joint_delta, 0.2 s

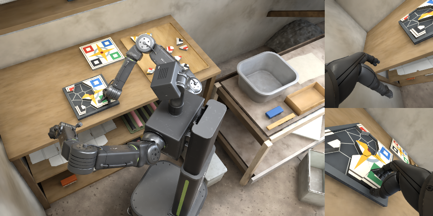R joints 116 13 -133 111 72 -72 135, 496 -84 31, -1 0 -100, 81 -58 -1, 32, tips 14 16 104, 19 61 106, 5 60 106, -8 36 47, -19 35 42. L joints -33 134 16 117 78 -25 58, 519 270 110, 0 -1 -100, -98 18 0, 79, tips 13 7 104, 20 -85 106, 5 -85 105, -8 -34 55, -18 -33 50. Torso joints 637. Base. Camera -242 790 1492, 25 -54 -80, -87 -48 6

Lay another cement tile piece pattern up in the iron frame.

R498498499499498499502508t500493500i500507499m500506499r500500501l500500501 L500500500499502500498499t500501500i500501500m500500500r500500500l499500499 B500500500
